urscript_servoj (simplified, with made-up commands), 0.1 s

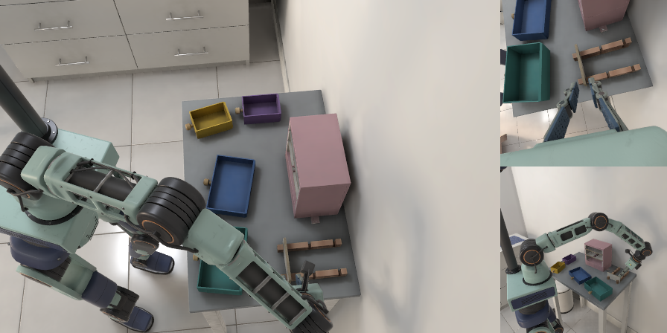R joints 6 68 -10 62 -144 -72 39, 602 2 876, -18 46 -87, 93 37 0, 26. Torso joints 438. Base. Camera 591 -283 2073, -13 42 -90, 96 28 -1
servoj([0.1097, 1.1896, -0.1757, 1.0863, -2.5194, -1.2552, 0.6729])
rq_move(207)
set_torso([0.438])
set_base([0.000, 0.000, 0.0000])

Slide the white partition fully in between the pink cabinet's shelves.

servoj([0.1050, 1.2019, -0.1746, 1.0907, -2.5102, -1.2367, 0.6747])
set_base([0.000, 0.000, -0.0003])
